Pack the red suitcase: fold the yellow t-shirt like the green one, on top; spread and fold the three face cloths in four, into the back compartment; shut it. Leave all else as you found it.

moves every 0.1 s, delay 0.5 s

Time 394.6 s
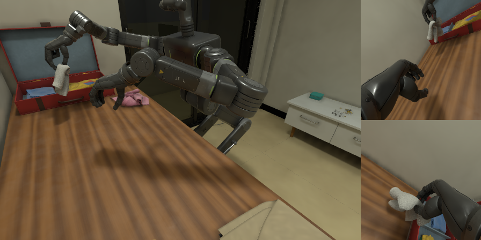C530 R367559467484598490417481448012t517529625i524558626m507555625r490543556l478542551e399539561 L438573403471595508593530479034t515478624i521429626m504429625r487428622l472426609e548557381

hold
hold
hold
hold
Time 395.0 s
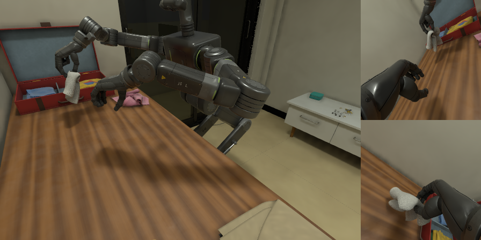C530 R378564461486599491416484448012t517529625i524558626m507555625r490543556l478542551e399539555 L439574404468594510590533471034t515478624i521429626m504429625r487428622l472426609e550558381

L501499502
R500498501 L500499503
hold
R500498502
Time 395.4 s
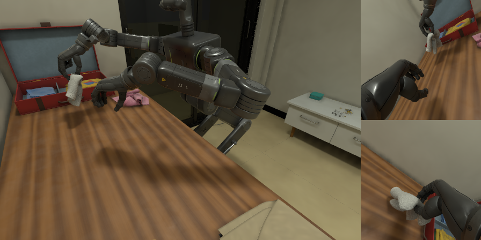C530 R381567459487599492416485447012t517529625i524558626m507555625r490543556l478542551e399540554 L439574404467594511589535469034t515478624i521429626m504429625r487428622l472426609e550558382

hold
hold
hold
hold
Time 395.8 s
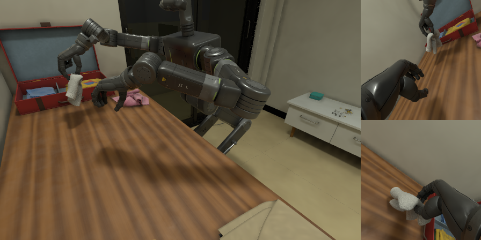C530 R381567459487599492416485447012t517529625i524558626m507555625r490543556l478542551e399540554 L439574404467594511589534469034t515478624i521429626m504429625r487428622l472426609e550558382

hold
hold
hold
hold
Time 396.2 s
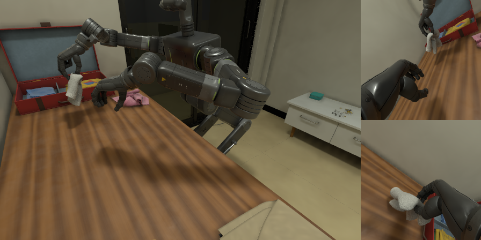C530 R381566459487599492416485447012t517529625i524558626m507555625r490543556l478542551e399540554 L439574404467594511589534469034t515478624i521429626m504429625r487428622l472426609e550558382

R500499502501496500500 L501499501500501500500
R499500503503492500500
R498500505504488500500 L501499501500502500500
R498501505505485500500 L501499500500502500500
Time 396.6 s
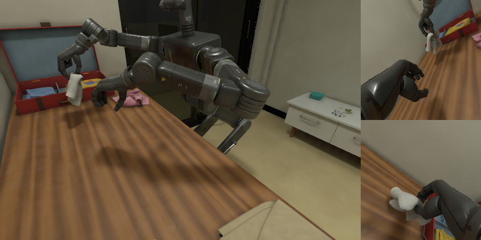C530 R381566459487599492416485447012t517529625i524558626m507555625r490543556l478542551e399540554 L439574404467594511589534469034t515478624i521429626m504429625r487428622l472426609e550558382

R498501506505483500500 L501499500500502500500
R498502506505483500500 L501499500500502500500
R498502506505483500500 L501500500500502500500
R499502506505483500500 L501500500500502500500
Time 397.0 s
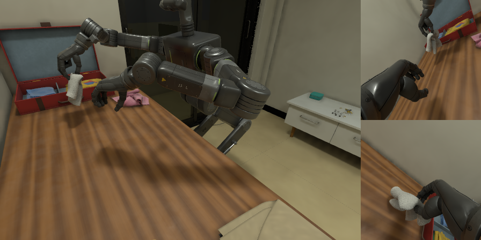C530 R381567460488599494420486442012t517529625i524558626m507554625r490543556l478542551e399540555 L439574404468594512588534468034t515478624i521429626m504429625r487428622l472426609e550558382

R498501506505483500500 L501500500500502500500
R498501506505483500500 L501499500500502500500
R498501505506483500500 L501499500500502500500
R499501505506483500500e500499500 L501499499500502500500
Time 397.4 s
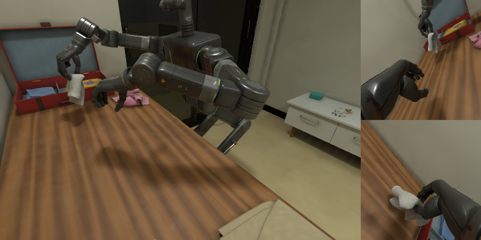C530 R380568462489599498435491425012t518529624i524558626m507554625r490543556l478542551e398541558 L440574404468594513587534466034t515478624i521429626m504429625r487428622l472426609e550558382

R499501505506482500500e500498500 L501500499499502500500
R498502506505482500500 L502500499500502500500
R498502506505483500500 L502499500500503500500
R499502506505483500500
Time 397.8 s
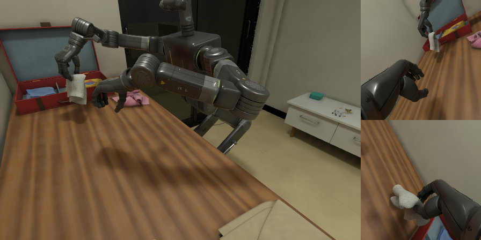C530 R379569464489599502452496412011t519530624i524558626m507554625r490543556l478542551e398542560 L440575404468594514586535464034t515478624i521429626m504429625r487428622l472426609e550559382

R499501505506483501500 L501499500499502500500
R498501506506483501500 L501499500500502500500
R498501506506483500500 L501500500500502500500
R499502506505483500500 L501500500500502500500
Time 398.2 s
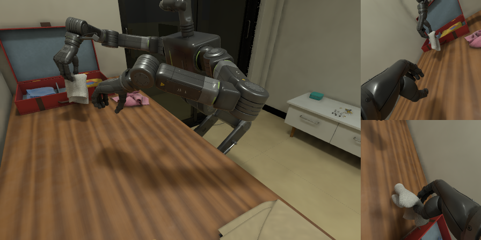C530 R378570466487599508477505403011t519530624i524558626m507554625r490543556l478542551e398542560 L440575403469594515585535461034t515478624i521429626m504429625r487428622l472426609e549559381

R499502506505482500500 L501500500500502500500
R499502506506482500500 L501499500500503500500
R498501506506483500500 L501499500
R499502506506483500500 L501499500500502500500
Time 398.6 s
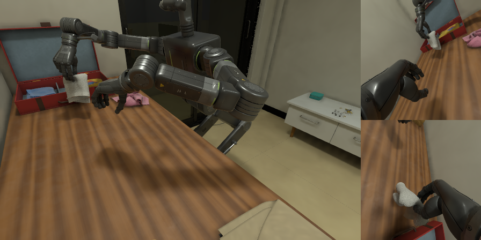C530 R377571467484598512497511401011t520530624i524558626m507554625r490543556l478542551e398543558 L441575402469594515584534458034t515478624i521429626m504429625r487428622l472426609e549560381

R499502506506483500500 L501500500500502500500
R499502506506483500500e501496488 L501500500500502500500
R498501506505483500500e501495488 L501500500500502500500
R498501506505483500500 L502499499500502500500
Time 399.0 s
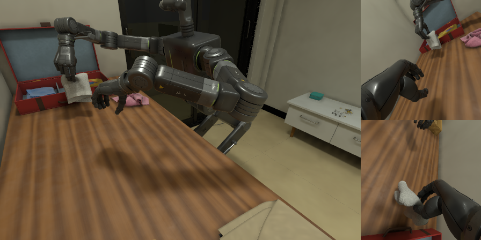C530 R376572470481597516523520405010t520531624i524558626m507554625r490543556l478542551e398544555 L441576402470594516583534455034t515478624i521429626m504429625r487428622l472426609e548560381

R499501506505483500500 L502499500500502500500
R499502506506483500500 L501499500499502500500
R499502507506483500500 L501500500499502500500
R499502506506483500500 L501499499500503500500
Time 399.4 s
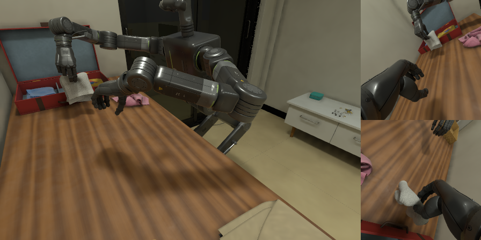C530 R375573472477596519544527414010t520531624i524558626m507554625r490543556l478542551e398543551 L441576402470594517582534453034t515478624i521429626m504429625r487428622l472426609e548561381

R499501506506483500500
R499501506506483500500 L501499500500502500500
R499501506505486501500
R500501505503490501500 L501499500500501500500
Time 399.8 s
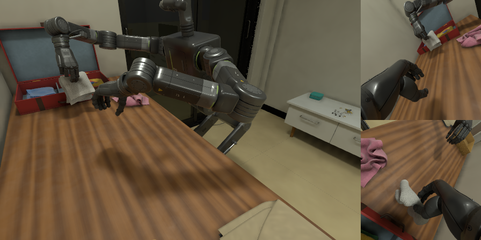C530 R374574474473594520562533429010t520531624i524558626m507554625r490543556l478542551e399542547 L441576401471594518580534451034t515478624i521429626m504429625r487428622l472426609e548561381

R500505503503495503500 L501499501500501500500
R501510502504498505500
R502518500505500508500
R502522500506500511500e500503502
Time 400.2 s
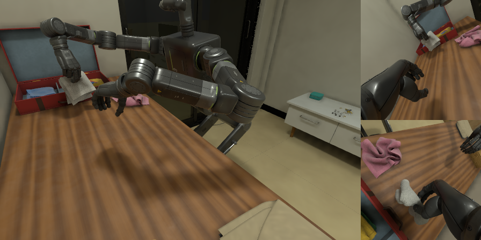C530 R374575476468593520577538448010t520531624i524558626m507554625r490543556l478542551e399542542 L442577400471594519579534449034t515478624i521429626m504429625r487428622l472426609e547561381

R502525500507500512500
R503524500507500512500i499493498
R507523498506500510500
R511521495504500509500
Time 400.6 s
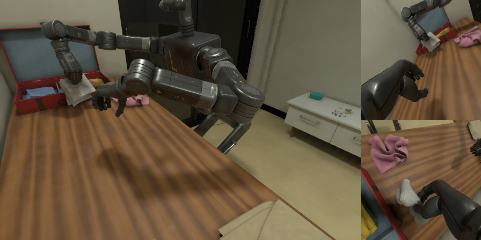C530 R373578476462590523578544455009t520531624i524558626m507554625r490543556l478542551e400542541 L442577400472594519578534448034t515478624i521429626m504429625r487428622l472426609e547561381

R516517493503500507500t497513497
R518515491503500506500m499495498
R519513490503500505500
R520513490503500504500i499493498m499494498
